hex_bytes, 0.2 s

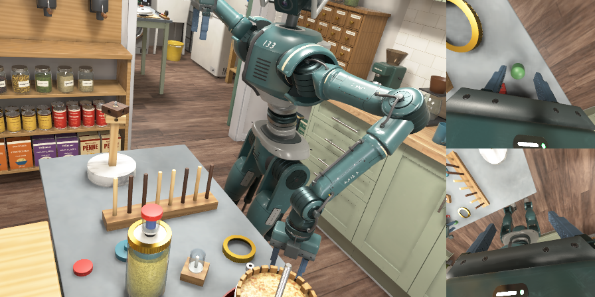R -46 226 1247, 0 100 0, -29 0 96, 110. L 269 665 673, 1 100 1, 93 -1 -36, 58. Base. Camera 1518, 7 46 89, 99 -16 0

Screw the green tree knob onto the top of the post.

8008008008008008000007A37DB8418057F380E782800800800
